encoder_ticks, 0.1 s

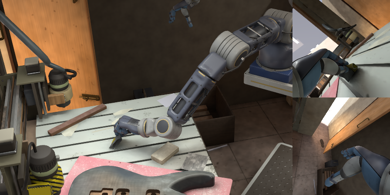R joints -39 24 -4 114 -61 22 90, 648 127 998, 0 0 -100, 100 0 0, 81, tips 13 -10 103, 18 89 104, 3 90 105, -11 90 102. L joints 87 75 20 66 81 53 -137, 535 733 853, 61 10 -79, -78 -13 -62, 0, tips 12 -31 105, 21 -40 105, 5 -42 106, -8 -36 48. Torso joints 544. Camera -395 1760 1914, 51 -66 -55, -82 -57 -7
1605,2319,2008,3343,1354,2301,3069,81,13,-10,103,18,89,104,3,90,105,-11,90,102,3040,2899,2276,2799,2965,2647,485,0,12,-31,105,21,-40,105,5,-42,106,-8,-36,48,544

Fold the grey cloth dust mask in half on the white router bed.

1605,2320,2008,3343,1353,2301,3069,81,13,-10,103,18,89,104,3,90,105,-11,90,102,3044,2903,2265,2805,2957,2644,480,1,17,-63,90,15,-26,98,3,-26,96,-8,-36,48,544
